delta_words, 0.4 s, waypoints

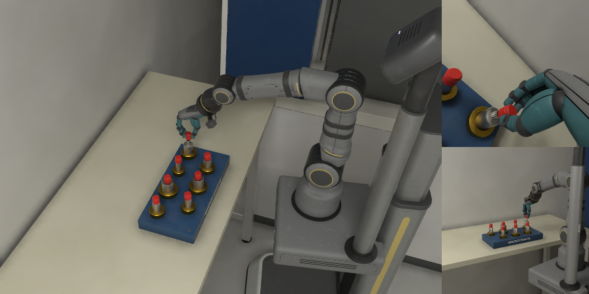R -72 998 1096, 0 100 1, -93 0 37, 10, tips 13 27 104, 20 50 105, 5 50 105. Base. Camera 1118, 2 69 72, 100 -2 0

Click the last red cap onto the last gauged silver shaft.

R left 3 down 1 near 5 tipaway 0 close 10t502520492i498491497m499488494
